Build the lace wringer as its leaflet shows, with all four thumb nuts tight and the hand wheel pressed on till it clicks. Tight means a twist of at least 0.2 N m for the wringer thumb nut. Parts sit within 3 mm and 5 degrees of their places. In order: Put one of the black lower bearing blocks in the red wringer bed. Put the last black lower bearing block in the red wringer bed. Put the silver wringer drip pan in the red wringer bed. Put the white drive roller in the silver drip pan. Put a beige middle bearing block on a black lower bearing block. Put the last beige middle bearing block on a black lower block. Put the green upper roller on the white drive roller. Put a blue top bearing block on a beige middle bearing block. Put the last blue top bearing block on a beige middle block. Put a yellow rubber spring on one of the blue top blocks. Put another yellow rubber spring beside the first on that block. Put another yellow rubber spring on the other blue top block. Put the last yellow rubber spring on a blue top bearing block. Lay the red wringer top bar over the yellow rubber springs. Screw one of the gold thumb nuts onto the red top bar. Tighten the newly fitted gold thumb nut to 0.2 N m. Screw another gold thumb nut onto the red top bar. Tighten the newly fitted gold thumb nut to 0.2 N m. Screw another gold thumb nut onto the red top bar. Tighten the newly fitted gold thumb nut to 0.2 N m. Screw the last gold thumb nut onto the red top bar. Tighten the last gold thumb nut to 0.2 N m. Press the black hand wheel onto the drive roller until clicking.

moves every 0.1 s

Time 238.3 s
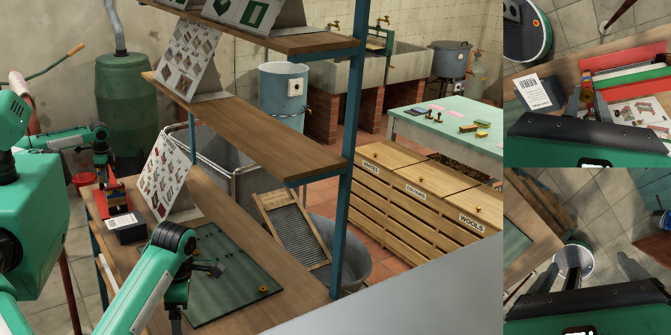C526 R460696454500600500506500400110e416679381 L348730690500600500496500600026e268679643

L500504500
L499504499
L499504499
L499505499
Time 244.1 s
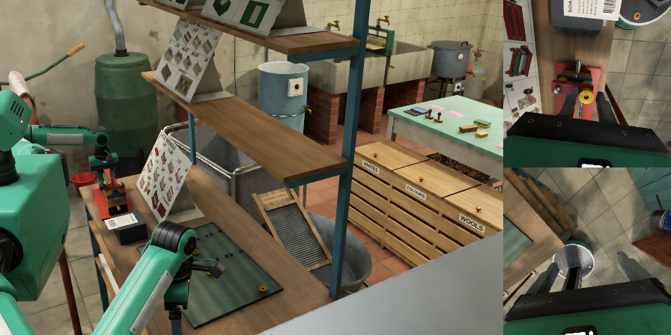C526 R460695454500600500506500400110e416679381 L348735690500600500413500451035e269662646

L499499500500447500500
L499499500500447501500e501505501
L500499499500446501500
L499499499500446500500e499505499
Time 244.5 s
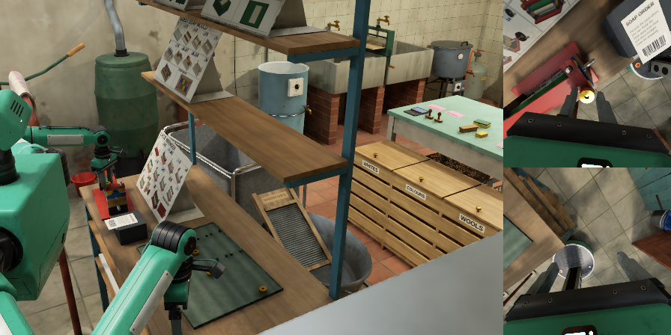C526 R460696454500600500506500400110e416679381 L349735691500600500476500403035e269664646

L499499499500446500500
L499499499500446500500e499506499
L499499500501447500500
L499499500500447500500e501508500
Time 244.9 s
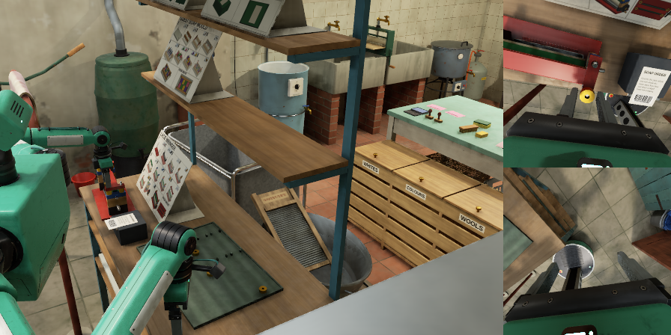C526 R460696454500600500506500400110e416679381 L348735691500600500555500417035e269666645

L499499499500446500500
L499499499500446500500e501507500
L499499499500446500500
L499499500500446500500e501508500
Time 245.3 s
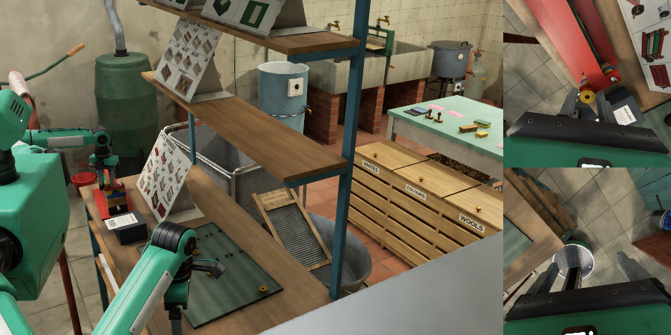C526 R460696454500600500506500400110e416679381 L349735691500600500599500485035e268669645

L499499500500447500500
L500499499500446500500e501508500
L499499499500446500500e499510498
L499499499501447500500
